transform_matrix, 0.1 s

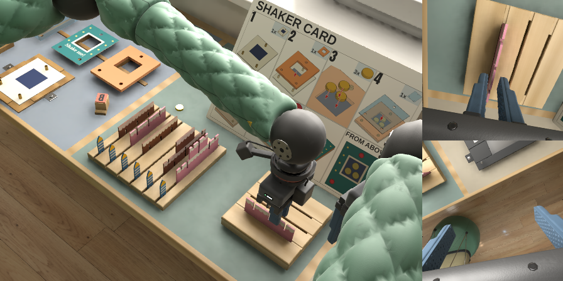R 634 -577 283, 0 0 -100, 0 -100 0, 110. L 715 -356 80, -1 0 -100, 98 21 0, 15. Camera 223 -719 903, 45 52 -73, 79 -61 5
right matrix: 1.000 0.000 -0.002 0.634 0.000 -1.000 0.001 -0.577 -0.002 -0.001 -1.000 0.283; gripper: 0.110
left matrix: -0.212 0.977 -0.005 0.715 0.977 0.212 0.000 -0.356 0.001 -0.005 -1.000 0.080; gripper: 0.015

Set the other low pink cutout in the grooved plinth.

right matrix: 1.000 0.000 -0.001 0.633 0.000 -1.000 0.000 -0.577 -0.001 0.000 -1.000 0.283
left matrix: -0.161 0.987 -0.006 0.711 0.987 0.161 0.002 -0.342 0.002 -0.006 -1.000 0.108
